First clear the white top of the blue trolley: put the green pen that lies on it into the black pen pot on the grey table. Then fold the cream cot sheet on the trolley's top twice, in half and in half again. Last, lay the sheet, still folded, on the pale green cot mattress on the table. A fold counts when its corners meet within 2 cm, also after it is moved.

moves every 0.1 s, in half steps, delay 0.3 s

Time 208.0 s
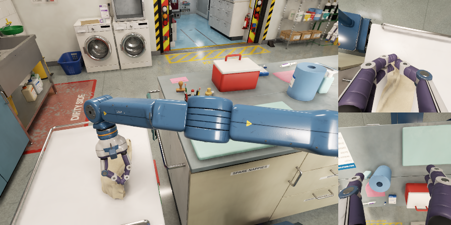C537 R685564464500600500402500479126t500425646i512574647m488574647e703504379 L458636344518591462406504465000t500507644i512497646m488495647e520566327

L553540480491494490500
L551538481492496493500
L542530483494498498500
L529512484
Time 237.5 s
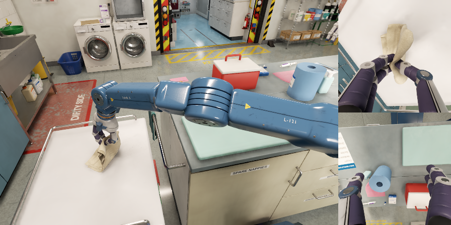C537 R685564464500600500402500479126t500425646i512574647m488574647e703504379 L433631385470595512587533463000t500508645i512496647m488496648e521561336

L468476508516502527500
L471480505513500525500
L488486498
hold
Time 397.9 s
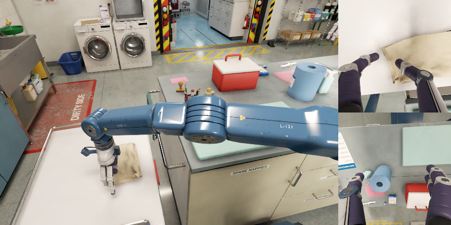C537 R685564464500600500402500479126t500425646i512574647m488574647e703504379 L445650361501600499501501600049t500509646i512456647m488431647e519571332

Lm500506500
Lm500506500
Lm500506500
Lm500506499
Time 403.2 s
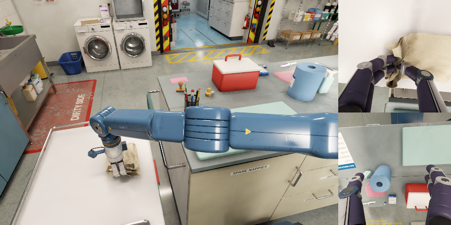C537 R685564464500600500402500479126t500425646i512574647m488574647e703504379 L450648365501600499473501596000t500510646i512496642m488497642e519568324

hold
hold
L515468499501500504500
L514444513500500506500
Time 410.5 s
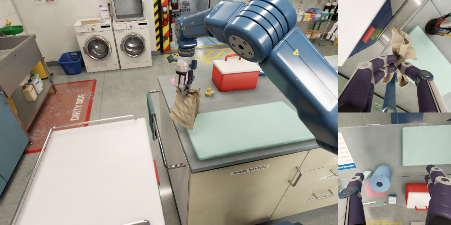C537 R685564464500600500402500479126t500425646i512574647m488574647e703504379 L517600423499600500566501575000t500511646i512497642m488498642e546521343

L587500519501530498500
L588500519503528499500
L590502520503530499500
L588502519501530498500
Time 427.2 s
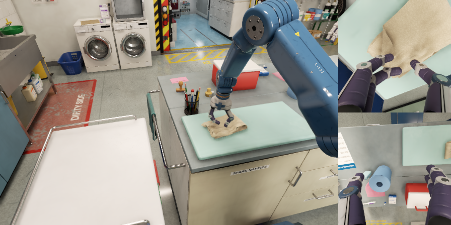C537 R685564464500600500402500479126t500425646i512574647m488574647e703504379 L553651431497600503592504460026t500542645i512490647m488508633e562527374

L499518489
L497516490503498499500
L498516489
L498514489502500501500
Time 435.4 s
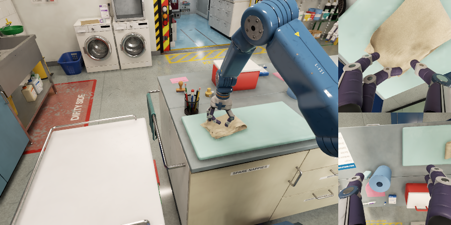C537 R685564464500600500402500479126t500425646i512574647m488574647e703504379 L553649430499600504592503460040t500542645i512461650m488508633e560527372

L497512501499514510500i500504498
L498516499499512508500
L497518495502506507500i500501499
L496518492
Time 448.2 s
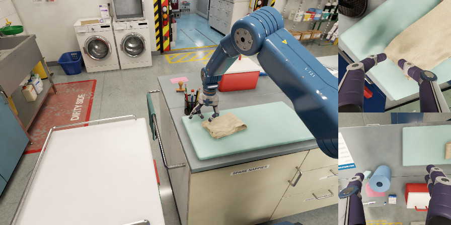C537 R685564464500600500402500479126t500425646i512574647m488574647e703504379 L541650438501600501593499465050t500516645i512475647m488421645e556534376

Lt500516501i500482502m500504501
Lt500517501i500482502m500504501
Lt500517500i500483500m500503500
Lt500514499i500486498m500504500
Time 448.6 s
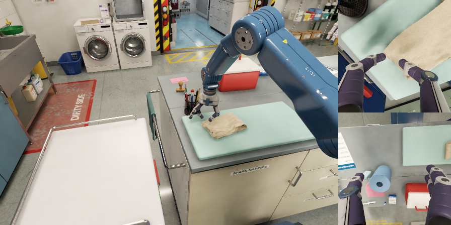C537 R685564464500600500402500479126t500425646i512574647m488574647e703504379 L542650438501600501594500465060t500523646i512467648m488424646e556534376

Lt500509499i500489498m500505501
Lm500506501
Lm500507501
hold
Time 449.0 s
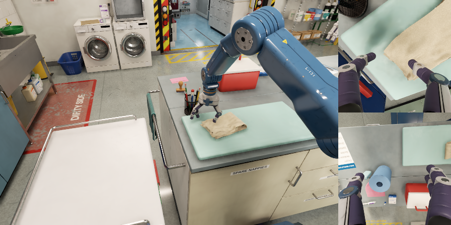C537 R685564464500600500402500479126t500425646i512574647m488574647e703504379 L542650438501600501594500465083t500539646i512451648m488428646e556534376

Lm500506500
Lm500506500
Lm500506500
L496496492500498500500m500506500
L483490494496490499500m500506499
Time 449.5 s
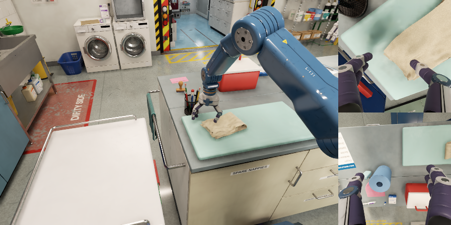C537 R685564464500600500402500479126t500425646i512574647m488574647e703504379 L542650438501600501594500465083t500542645i512446647m488437647e556534376

L470484496493480496500
L473490497488468492500
L484496497485458489500
L491500495483454488500
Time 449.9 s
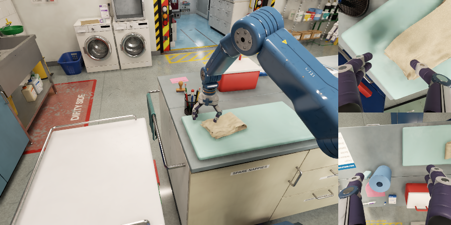C537 R685564464500600500402500479126t500425646i512574647m488574647e703504379 L540649438501600500595499468080t500542645i512446647m488443647e555534376

L493500496483452488500
L492500493482452490500
L492500493482452490500
L492500493483452488500
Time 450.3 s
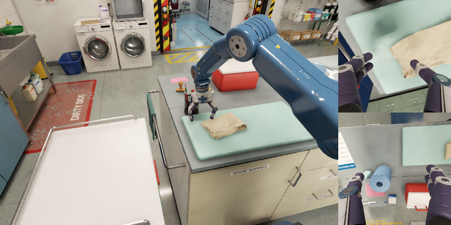C537 R685564464500600500402500479126t500425646i512574647m488574647e703504379 L537648439511599492599489496078t500542645i512446647m488446646e553539378

L492500493483452488500
L492500493483452488500
L492500493483450488500
L492500491483452488500
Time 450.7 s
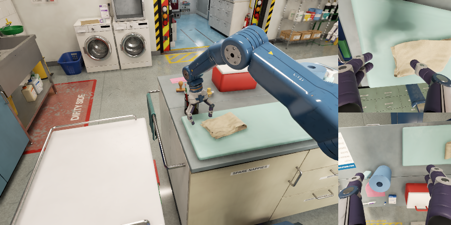C537 R685564464500600500402500479126t500425646i512574647m488574647e703504379 L535649439526595485591481536078t500542645i512446647m488446646e551549382

L495500490483452488500
L496500488483452488500
L496500488483452488500
L498500487483454488500
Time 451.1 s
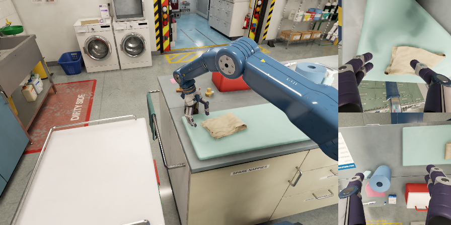C537 R685564464500600500402500479126t500425646i512574647m488574647e703504379 L534649439539591485573479565078t500542645i512446647m488446646e549555382

L498502487482452485500
L498500487483452488500
L498500487483452488500
L496498488483452488500
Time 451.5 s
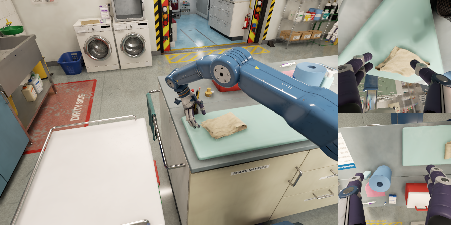C537 R685564464500600500402500479126t500425646i512574647m488574647e703504379 L533650439552585490544483588078t500542645i512446647m488446646e545561382

L496500488483454488500
L498506487486460491500
L500512487490468492500
L499518489495482496500
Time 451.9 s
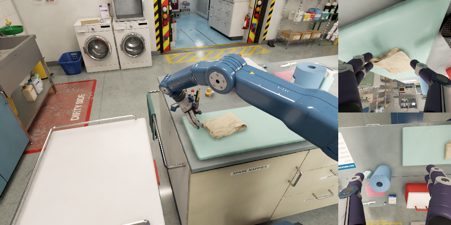C537 R685564464500600500402500479126t500425646i512574647m488574647e703504379 L532650440563578501506494600078t500542645i512446647m488446646e541565379

L501520490498494499500
L503512491499498502500
hold
L503496491
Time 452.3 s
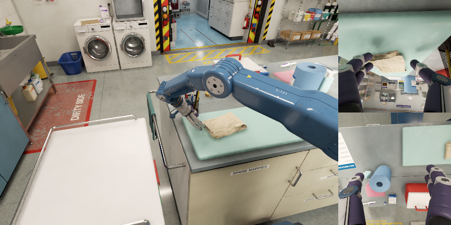C537 R685564464500600500402500479126t500425646i512574647m488574647e703504379 L531653439566575508488500599078t500542645i512446647m488446646e539567377

hold
L504494489501498498500
L509486492502494488500
L516480497503488478500
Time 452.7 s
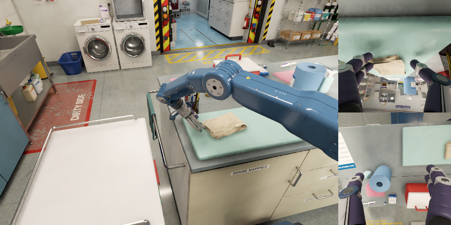C537 R685564464500600500402500479126t500425646i512574647m488574647e703504379 L531655440566575508487501599078t500542645i512446647m488446646e540569378

L522480499505486472500
L525482500506484470500
L530486500507482468500
L529490501508482469500
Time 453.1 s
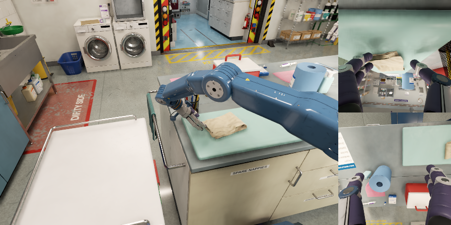C537 R685564464500600500402500479126t500425646i512574647m488574647e703504379 L533653440572569512484500599078t500542645i512446647m488446646e539571378

L527492503508484471500
L523494500506486475500
L516494495503490484500
L507494492
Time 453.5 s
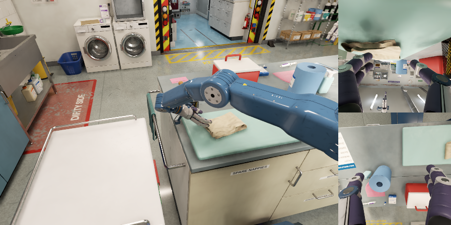C537 R685564464500600500402500479126t500425646i512574647m488574647e703504379 L538651443584550524473500596078t500542645i512446647m488446646e538576377

hold
hold
hold
hold
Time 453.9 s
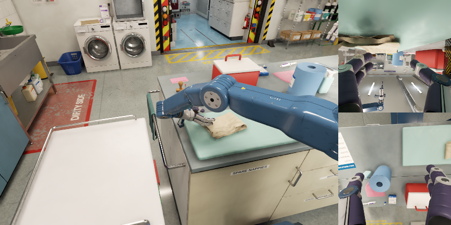C537 R685564464500600500402500479126t500425646i512574647m488574647e703504379 L541650445588538530467501594078t500542645i512446647m488446646e538580377

L505494491
L507494492
hold
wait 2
L491496482500492500500
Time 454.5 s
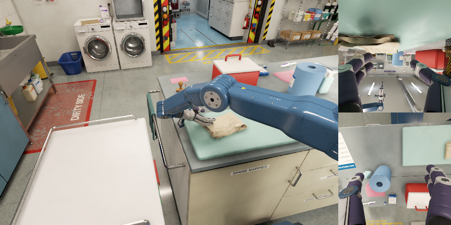C537 R685564464500600500402500479126t500425646i512574647m488574647e703504379 L542650445587538530467501594078t500542645i512446647m488446646e539580378

L481496475503484499500
L478494471503476497500
L478496471502472494500
L484498471504470493500
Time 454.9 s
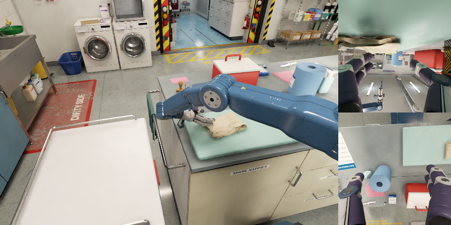C537 R685564464500600500402500479126t500425646i512574647m488574647e703504379 L540651444587538533464501593078t500542645i512446647m488446646e538579377

L493500472504472493500
L496500480501482496500
hold
hold
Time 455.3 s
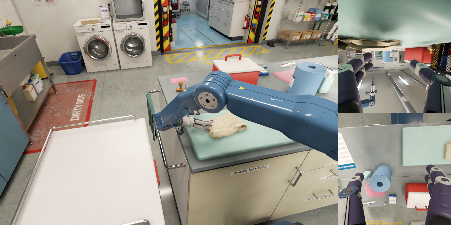C537 R685564464500600500402500479126t500425646i512574647m488574647e703504379 L537651440580532551446500584078t500542645i512446647m488446646e532573368

L499494496500500500500
L500494494
L501496492499500502500
L501494492492504512500
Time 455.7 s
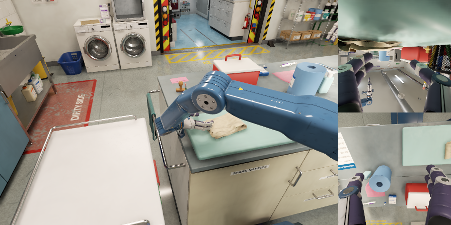C537 R685564464500600500402500479126t500425646i512574647m488574647e703504379 L536651439578530555442501581078t500542645i512446647m488446646e530572365

L502488494485508525500
L501486496483510532500
L500486494482512534500
L501486492481512532500
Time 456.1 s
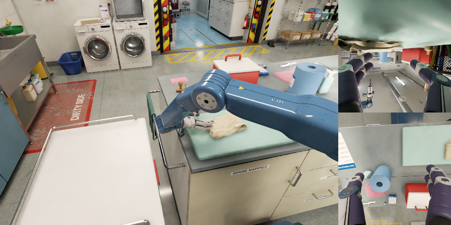C537 R685564464500600500402500479126t500425646i512574647m488574647e703504379 L536651439577536552444500583078t500542645i512446647m488446646e530570364

L500486494480512533500
L503490492480512533500
L504492493482512534500
L504494493484512535500
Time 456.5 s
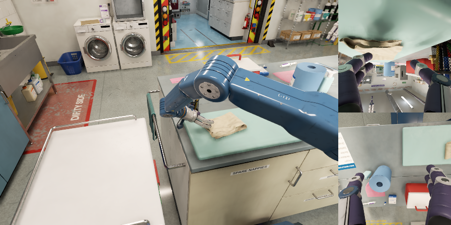C537 R685564464500600500402500479126t500425646i512574647m488574647e703504379 L537649439570560539452499588078t500542645i512446647m488446646e531560362

L504496493486512535500
L503498492488512536500
L503500491488514536500
L505500491486514535500
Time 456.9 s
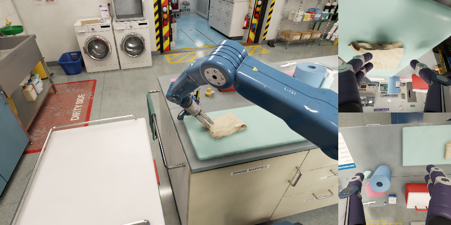C537 R685564464500600500402500479126t500425646i512574647m488574647e703504379 L538649439553582523462499592078t500542645i512446647m488446646e536549365

L504500493487512533500
L504498495488510534500
L504500493490510530500
L501500490494506519500
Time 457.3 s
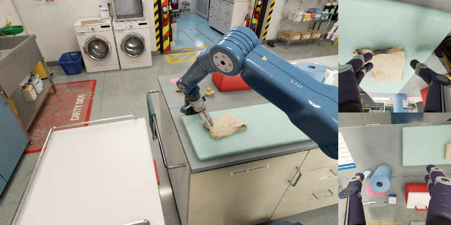C537 R685564464500600500402500479126t500425646i512574647m488574647e703504379 L538650438535593511471499596078t500542645i512446647m488446646e541544368

L499498491
hold
hold
hold
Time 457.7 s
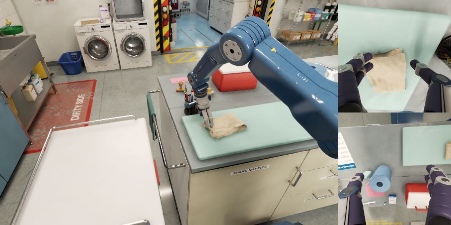C537 R685564464500600500402500479126t500425646i512574647m488574647e703504379 L539651438519598504477500597078t500542645i512446647m488446646e548539373

hold
Lt500484500i500496501m500518500
Li500488499m500517501
Li500487498m500516501
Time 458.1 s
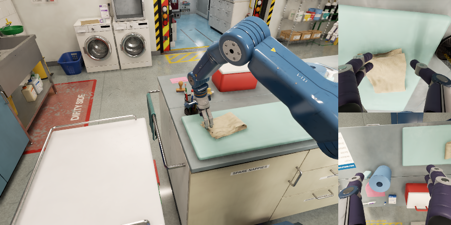C537 R685564464500600500402500479126t500425646i512574647m488574647e703504379 L539651438519598504477500597078t500542645i512446647m488446646e548539373

Li500487497m500513501
Li500489498m500513500
Lm500513500
Li500493499m500513499
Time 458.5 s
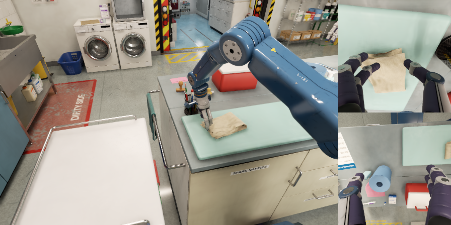C537 R685564464500600500402500479126t500425646i512574647m488574647e703504379 L539651438519598504477500597061t500527645i512436646m488462647e548539373

Li500493498m500510499
Li500493498
Li500493498
Li500494498m500502500
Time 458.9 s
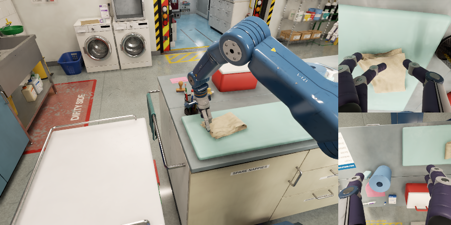C537 R685564464500600500402500479126t500425646i512574647m488574647e703504379 L539651438519598504477500597058t500526645i512425644m488477647e548539373

Li500494498
Li500494497
hold
hold
L497498490
